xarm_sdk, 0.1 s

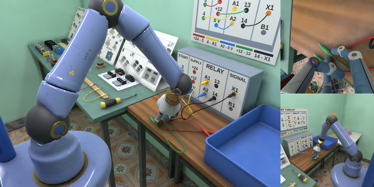R 504 21 26, 16 49 -86, -28 -81 -51, 28, tips 0 28 102, 17 9 147, -17 9 147. Base. Camera -34 -523 582, 53 68 -50, 78 -62 -2
arm.set_servo_cartesian([504.3, 20.5, 25.7, -149.1, 0.4, -18.8])
arm.set_gripper_position(170)
arm.move_thumb(0.0, 28.1, 102.5)
arm.move_index(17.0, 9.5, 146.5)
arm.move_middle(-16.6, 9.3, 147.0)
base.move(0.0, 0.0, 0.0)

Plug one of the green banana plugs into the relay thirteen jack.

arm.set_servo_cartesian([505.3, 23.9, 16.5, -149.0, 0.4, -18.9])
arm.set_gripper_position(166)
arm.move_thumb(0.0, 28.0, 102.5)
arm.move_index(17.1, 9.1, 145.9)
arm.move_middle(-16.5, 9.3, 147.0)
